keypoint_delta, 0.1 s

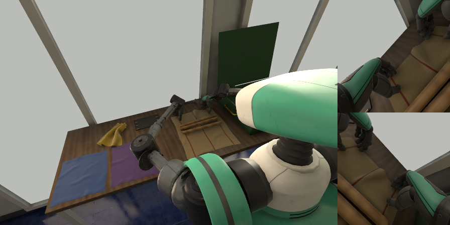R 198 685 835, 0 100 -1, -53 1 85, 32, tips 15 23 124, 21 70 125, 4 70 125, -12 71 122, -27 73 110. L 18 684 782, 0 100 -2, 4 -2 -100, 33, tips 15 -23 124, 21 -71 125, 4 -71 125, -12 -71 122, -28 -73 109. Base. Camera 700, -5 63 77, 100 8 0

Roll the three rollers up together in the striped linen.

R501501499494501508504501492t500505500i500496500m500496500r500494500l500496500 L500501499500501508501501491t500496500i500504500m500505500r500506500l500505500 B500500500
